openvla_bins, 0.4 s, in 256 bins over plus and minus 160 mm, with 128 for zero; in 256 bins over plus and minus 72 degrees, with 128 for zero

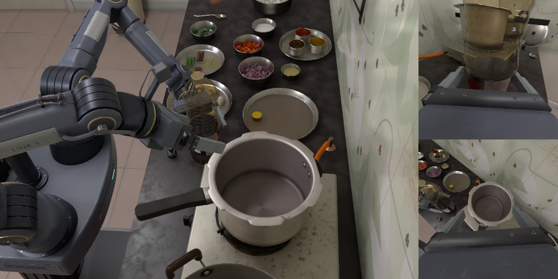R -19 -12 847, 69 17 70, 59 44 -68, 110. L -13 -25 1289, 38 76 -52, -92 33 -20, 110. Camera 1062, -7 -66 -75

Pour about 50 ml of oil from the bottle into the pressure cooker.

128 128 128 128 128 128 255 131 135 124 128 129 128 241
